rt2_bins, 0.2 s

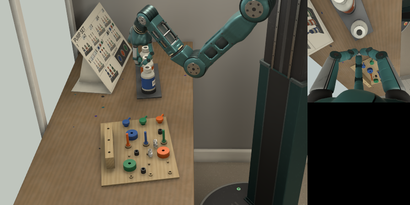R 327 -404 179, 1 0 -100, -6 100 0, 8, tips 0 -12 152, 11 6 152, -11 6 152. Base. Camera 1084 1072 1094, -40 -73 -56, -86 51 -5

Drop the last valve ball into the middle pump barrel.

0 105 98 131 128 128 117 255 128 128 128 128 128 128 128 128 128 128 128 128
